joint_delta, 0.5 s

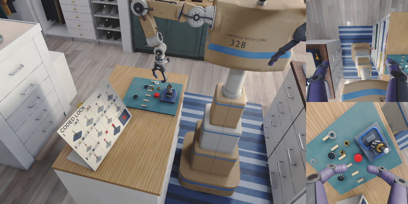R joints 18 102 -109 130 0 -30 34, 3 -471 140, -2 -1 -100, 62 79 -2, 39, tips 0 -29 130, 0 28 131. L joints 155 -14 -146 65 -43 85 -97, 396 82 616, 1 0 -100, 0 -100 0, 126, tips 0 75 146, 0 -74 147. Torso joints 738. Base. Camera 1119 -258 1062, -69 -16 -70, -22 98 -1

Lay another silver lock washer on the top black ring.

R471407465139573776526500t500499500i500500500 L500501499501500500499500 B500500500
